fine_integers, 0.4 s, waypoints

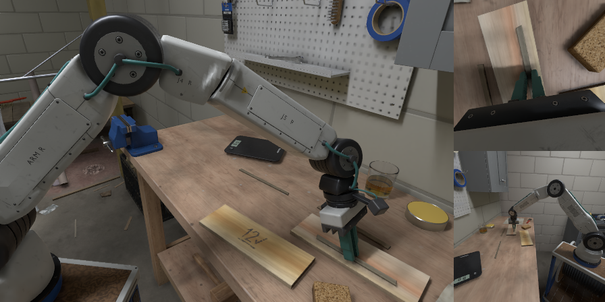R 375 -745 29, -22 -27 -94, -77 64 0, 11. Camera -109 -530 509, 89 11 -45, 12 -99 0
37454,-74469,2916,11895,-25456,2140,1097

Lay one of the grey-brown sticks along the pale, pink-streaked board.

37446,-74447,2620,11921,-25450,2144,2597
